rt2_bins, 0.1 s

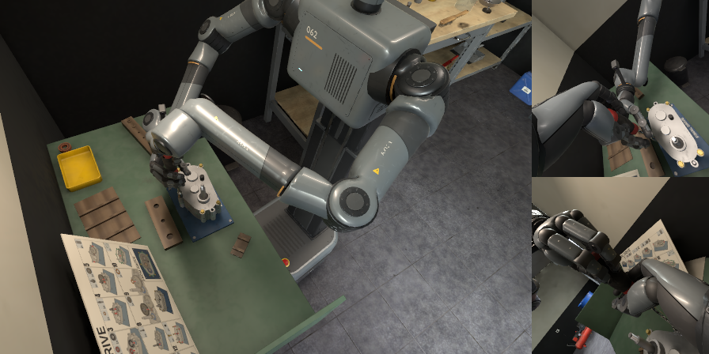R 505 -89 1084, -31 95 -1, 95 31 0, 4, tips 17 37 124, 24 57 125, 6 57 125, -14 57 121. L 514 -113 1139, 0 0 -100, 5 100 0, 18, tips 18 -32 122, 25 -64 123, 6 -70 124, -13 -41 58. Base. Camera 698 392 1807, -42 -39 -82, -77 63 10

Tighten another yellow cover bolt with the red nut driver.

0 128 128 128 128 128 128 246 128 128 128 128 128 128 128 128 128 128 128 128 128 128 128 128 128 101 207 128 130 128 128 126 128 128 126 128 128 128 129 128 128 128
